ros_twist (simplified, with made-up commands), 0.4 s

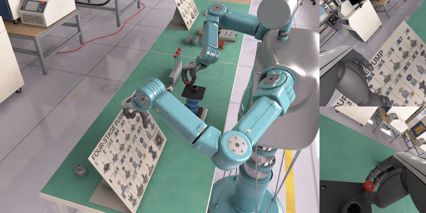R 418 -99 986, 0 0 -100, 82 -58 -1, 16, tips 14 32 123, 23 64 125, 6 61 124. L 506 386 1108, -5 -13 -99, -94 34 0, 44, tips 15 -6 124, 15 -87 125, 6 -44 74. Base. Camera 190 1106 1783, 24 -75 -62, -95 -30 0

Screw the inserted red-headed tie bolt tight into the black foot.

right_twist: {linear: {x: 0.000, y: 0.000, z: 0.000}, angular: {x: 0.00, y: 0.00, z: 0.00}}
right_gripper: {position: 0.017}
right_thumb: {thumb_x: -0.013, thumb_y: -0.044, thumb_z: 0.014}
right_index: {index_x: 0.004, index_y: 0.028, index_z: 0.008}
right_middle: {middle_x: 0.000, middle_y: 0.011, middle_z: 0.003}
left_twist: {linear: {x: 0.000, y: 0.000, z: 0.000}, angular: {x: 0.00, y: 0.00, z: 0.00}}
left_gripper: {position: 0.044}
left_thumb: {thumb_x: 0.000, thumb_y: 0.000, thumb_z: 0.000}
left_index: {index_x: 0.000, index_y: 0.000, index_z: 0.000}
left_middle: {middle_x: 0.000, middle_y: 0.000, middle_z: 0.000}
cmd_vel: {linear: {x: 0.000, y: 0.000}, angular: {z: 0.000}}
